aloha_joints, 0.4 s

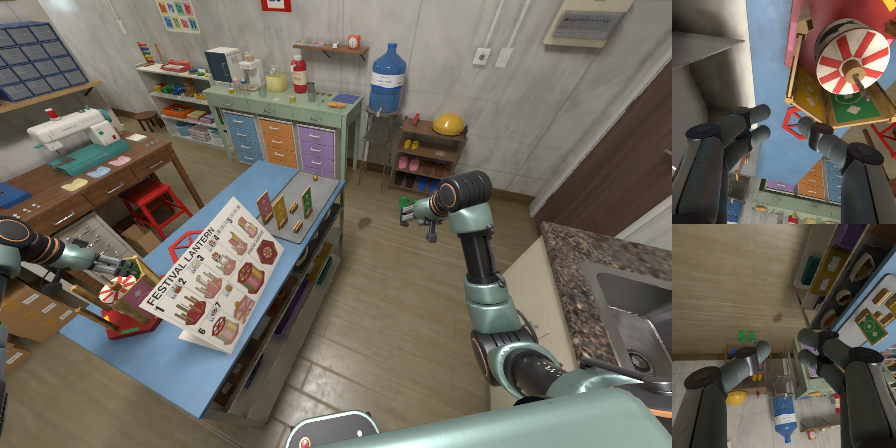R joints 20 19 117 20 -106 -66, 562 -304 319, 50 0 -87, 23 97 13, 26, tips 0 -22 146, 12 21 146, -12 21 147. L joints 30 47 67 57 -91 -124, 568 533 248, 29 -21 -93, 35 93 -11, 26, tips 0 22 146, 12 -21 147, -12 -21 147. Torso joints 842. Base. Camera 132 -10 804, 68 -10 -73, -15 -99 0
[0.527, 0.818, 1.172, 0.997, -1.582, -2.169, 0.21, 0.000, 0.022, 0.146, 0.012, -0.021, 0.147, -0.012, -0.021, 0.147, 0.357, 0.340, 2.035, 0.351, -1.843, -1.150, 0.21, 0.000, -0.022, 0.146, 0.012, 0.021, 0.146, -0.012, 0.021, 0.147, 0.842, 0.000, 0.000, 0.000]

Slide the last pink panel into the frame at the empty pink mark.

[0.660, 0.728, 1.197, 0.836, -1.649, -1.980, 0.21, 0.000, 0.022, 0.146, 0.012, -0.021, 0.147, -0.012, -0.020, 0.147, 0.356, 0.340, 2.040, 0.352, -1.845, -1.148, 0.21, 0.000, -0.022, 0.146, 0.012, 0.021, 0.146, -0.012, 0.021, 0.147, 0.842, 0.000, 0.000, 0.000]
